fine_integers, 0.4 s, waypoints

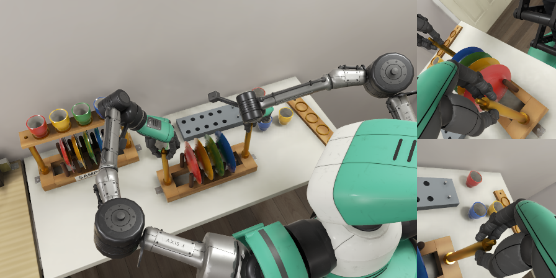R 478 18 1029, 0 1 -100, 69 -72 0, 10, tips 14 34 124, 24 58 126, 6 59 126, -10 42 56, -22 42 51. L 481 289 1025, 0 0 -100, 35 94 0, 10, tips 17 -36 124, 24 -61 125, 6 -61 125, -10 -43 56, -22 -42 51. Base. Camera -158 435 1946, 55 -25 -80, -39 -92 2
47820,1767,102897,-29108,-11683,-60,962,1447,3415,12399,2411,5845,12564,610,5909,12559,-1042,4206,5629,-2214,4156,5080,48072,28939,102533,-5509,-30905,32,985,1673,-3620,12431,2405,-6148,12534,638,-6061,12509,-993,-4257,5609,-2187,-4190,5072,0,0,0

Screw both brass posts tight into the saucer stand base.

47876,1910,102950,-31224,-2887,59,0,1716,4525,12074,2240,5109,12361,566,5239,12257,-1062,4226,5617,-2181,4154,5065,48219,28770,102690,-14147,-27951,59,0,1391,-4728,12052,2262,-5431,12308,624,-5569,12312,-1004,-4280,5603,-2151,-4192,5061,12,-9,2
